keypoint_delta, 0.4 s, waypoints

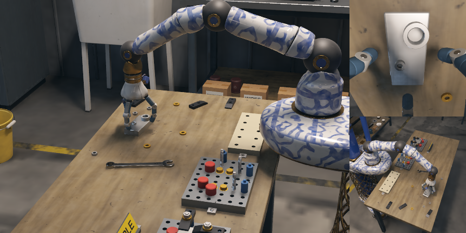R -156 901 1827, 1 100 1, 59 0 -81, 92, tips 0 -54 147, 47 27 147, -47 27 146. Base. Camera 944, -1 44 90, 100 2 0

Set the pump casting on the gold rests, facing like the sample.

R500529500496501503502501496t500500500i500500500m500500500
